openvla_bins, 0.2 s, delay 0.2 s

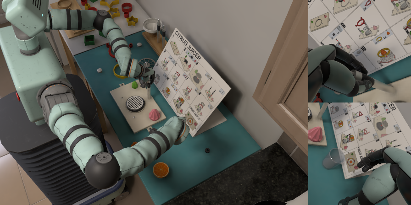R 90 116 1163, 0 59 81, 35 -76 55, 65, tips 12 0 104, 17 78 106, 4 78 105. L -24 -87 1386, 1 59 80, -67 60 -44, 9, tips 12 -29 104, 18 -50 105, 3 -51 105. Base. Camera 1999, -1 -59 -81

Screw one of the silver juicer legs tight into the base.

128 128 128 128 128 128 206 128 128 128 128 128 128 128 128 128 127 128 128 128 176 195 0 128 128 128 128 128 128 128 128 128 128 128 128
